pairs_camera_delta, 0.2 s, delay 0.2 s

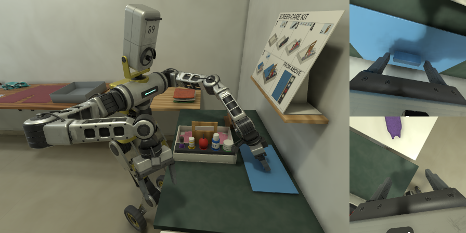R -45 224 563, 19 94 28, -85 30 -44, 90. L 400 196 799, 55 76 36, 11 -49 86, 90. Base. Camera 619, -6 -87 -49

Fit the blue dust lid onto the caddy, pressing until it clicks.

R: position x=+0 y=+0 z=+0 | L: position x=+3 y=+4 z=+2 rotation rx=-0.1 ry=+0.1 rz=-0.1 | base forward=+0 left=+0 turn_left=+0.0
